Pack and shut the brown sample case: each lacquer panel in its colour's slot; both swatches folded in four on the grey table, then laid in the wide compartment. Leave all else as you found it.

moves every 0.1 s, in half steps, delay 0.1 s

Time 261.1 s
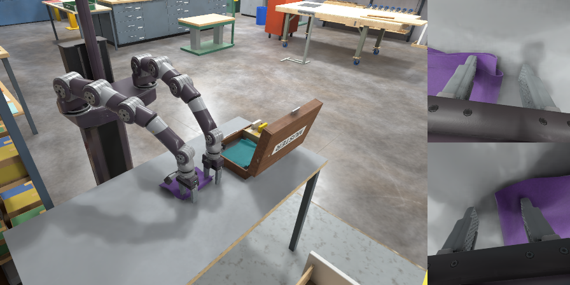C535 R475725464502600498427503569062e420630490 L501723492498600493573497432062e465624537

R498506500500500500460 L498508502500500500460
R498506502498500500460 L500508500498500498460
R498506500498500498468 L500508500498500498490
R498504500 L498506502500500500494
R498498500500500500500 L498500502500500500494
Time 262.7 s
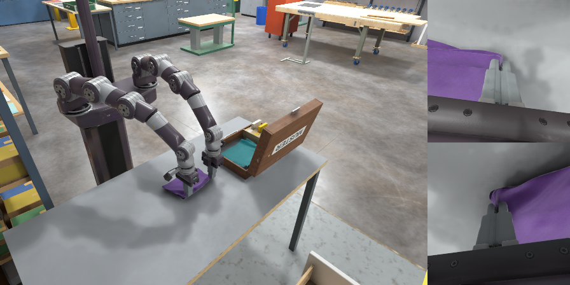C535 R473717465501600499427501568003e420616490 L500715493499600496573498432003e462611536

R432414550502498502500 L432414550
R422422559 L422420557
R420426561 L420426561
R420428559 L418428561
R420428559 L418428559
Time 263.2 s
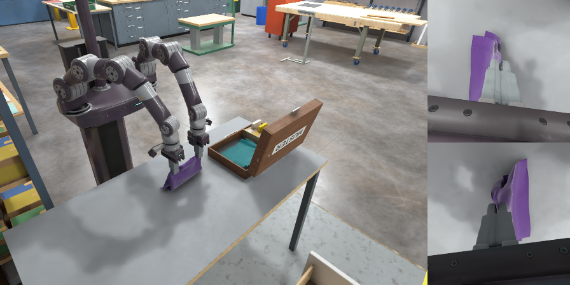C535 R453693480501600499426501568003e410583498 L479692509501600499573498432003e450581544

R418428561502498502500 L418428559
R418428559 L418428561
R422432557 L422430559504498502500
R436444548 L436442548
R453458536 L453458536
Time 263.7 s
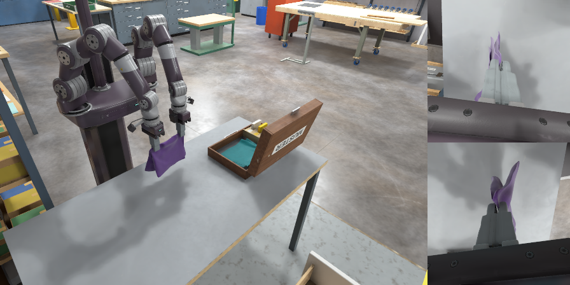C535 R434677494501600499426501567003e393562508 L460675523501600500574499433003e435561558

R473478519 L473478519
R492492506
L500500500500500502500
hold
L498498502
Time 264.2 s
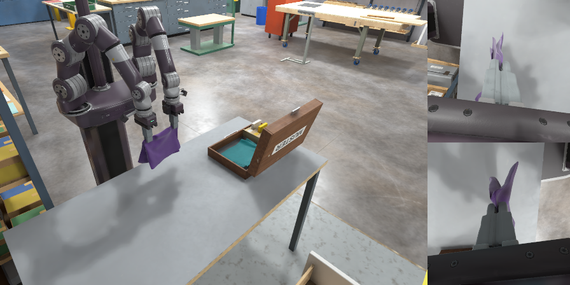C535 R430673497500600500426500567003e390559510 L456672526500600500574500433003e433559560

hold
R496498502500498500500
hold
hold
hold
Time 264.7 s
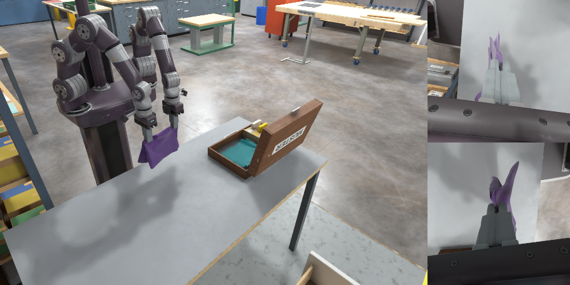C535 R430673498500600500425500566003e390559510 L456672526500600500574500433003e433558560

hold
hold
hold
hold
hold
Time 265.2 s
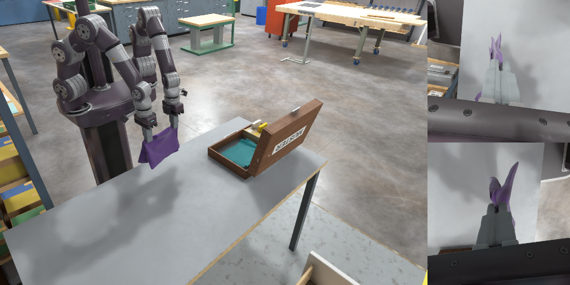C535 R430673498500600500425500566003e390559510 L456671526500600500574500433003e433558561

hold
hold
hold
hold
hold
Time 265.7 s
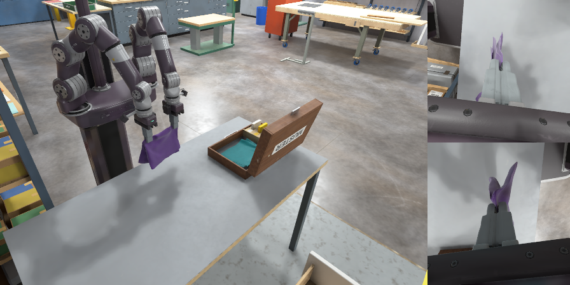C535 R430673498500600500425500566003e390559510 L456672526500600500574500433003e433558561

B501505500
B502513499
B503523497
B505532496
B507541496
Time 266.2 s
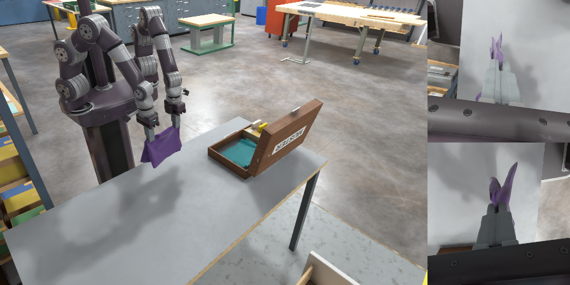C535 R434673501500600501426500567003e397559516 L460671529500600501574500432003e440558566

B508549495
B509555494
B509560494
B510564494
B511567493
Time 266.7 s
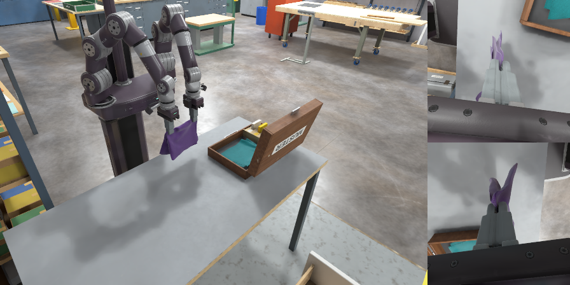C535 R456673518500600500427500568003e420559534 L483672546500600500572500431003e464559584

B511568493
B511568493
B511566493
B510563494
B509559494
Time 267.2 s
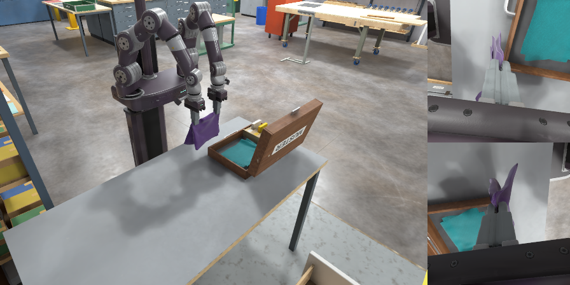C535 R484673540500600500429500570003e447559556 L511672567500600500571500429003e493558604

B508554495
B507547495
B506539496
B505531497
B504522498
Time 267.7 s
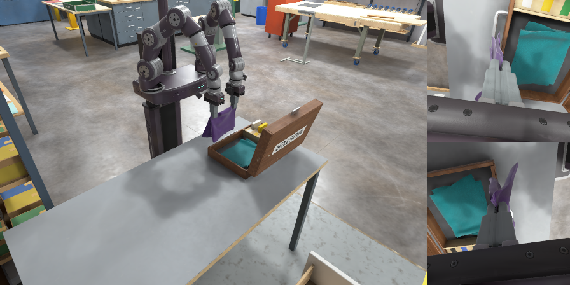C535 R504673554500600500430500571003e466559570 L532672581500600500569500428003e512558617

B502512499
hold
hold
hold
hold
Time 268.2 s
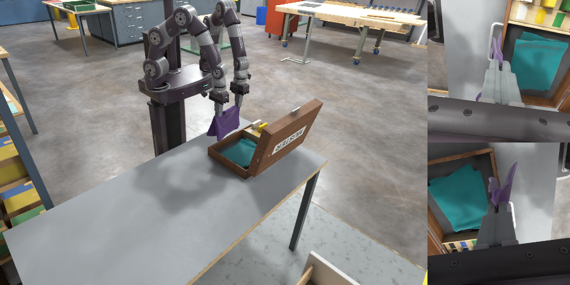C535 R507673556500600500430500572003e468559572 L535671583500600500569500428003e514558619

hold
hold
hold
hold
hold
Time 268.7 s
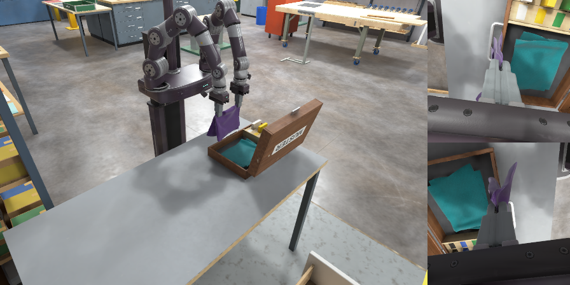C535 R507673557500600500430500572003e468559572 L535672583500600500569500428003e514558619

hold
hold
hold
hold
hold
